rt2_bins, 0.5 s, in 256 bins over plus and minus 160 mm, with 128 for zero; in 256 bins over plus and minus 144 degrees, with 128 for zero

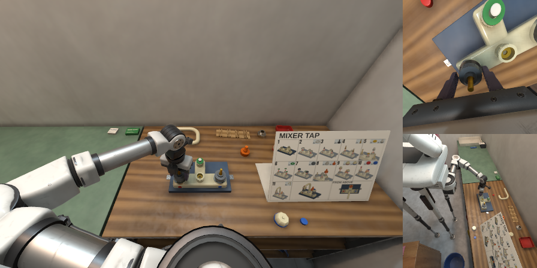R 554 171 883, 0 1 -100, -11 -99 -1, 56. Base. Head 11 45. Camera 250 16 1446, 70 14 -70, 20 -98 0

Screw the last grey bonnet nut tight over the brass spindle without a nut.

0 127 128 128 128 128 181 125 128 128 128 128 128
